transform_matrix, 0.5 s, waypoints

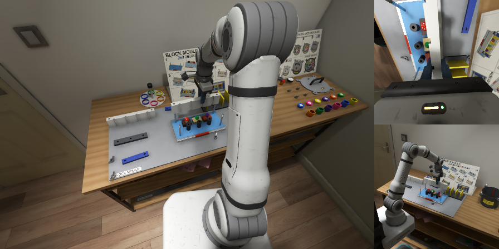R 578 11 162, 0 0 -100, 98 21 0, 22. Base. Camera 0 142 678, 63 -6 -77, -10 -99 0
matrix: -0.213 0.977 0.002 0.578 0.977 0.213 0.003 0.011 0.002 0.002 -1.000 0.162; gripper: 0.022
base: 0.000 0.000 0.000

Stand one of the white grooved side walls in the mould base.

matrix: -0.214 0.977 0.002 0.577 0.977 0.214 0.004 0.011 0.004 0.003 -1.000 0.127; gripper: 0.012
